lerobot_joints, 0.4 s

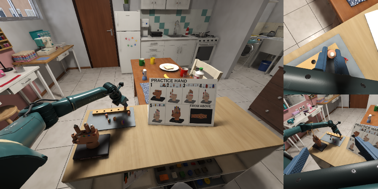R joints 56 68 1 138 -62 68 9, 299 -150 516, 42 84 -35, 90 -43 3, 110. L joints 58 46 -66 71 -113 55 6, 624 320 72, 45 -13 -88, -28 -96 0, 17. Torso joints 438. Base. Camera 112 27 581, 77 25 -59, 31 -95 0
{"right_j1.pos": 55.6, "right_j2.pos": 68.0, "right_j3.pos": 0.9, "right_j4.pos": 137.8, "right_j5.pos": -61.9, "right_j6.pos": 67.6, "right_j7.pos": 9.0, "right_grip.pos": 100, "left_j1.pos": 58.0, "left_j2.pos": 46.1, "left_j3.pos": -66.0, "left_j4.pos": 71.1, "left_j5.pos": -113.5, "left_j6.pos": 55.2, "left_j7.pos": 6.4, "left_grip.pos": 15, "t1.pos": 438.0, "forward.pos": 0.0, "left.pos": 0.0, "turn_left.pos": 0.0}

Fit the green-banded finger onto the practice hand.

{"right_j1.pos": 55.5, "right_j2.pos": 68.0, "right_j3.pos": 1.0, "right_j4.pos": 137.8, "right_j5.pos": -61.9, "right_j6.pos": 67.6, "right_j7.pos": 9.0, "right_grip.pos": 100, "left_j1.pos": 60.5, "left_j2.pos": 48.1, "left_j3.pos": -65.1, "left_j4.pos": 74.8, "left_j5.pos": -112.7, "left_j6.pos": 59.2, "left_j7.pos": 7.7, "left_grip.pos": 0, "t1.pos": 438.1, "forward.pos": 0.0, "left.pos": 0.0, "turn_left.pos": 0.0}
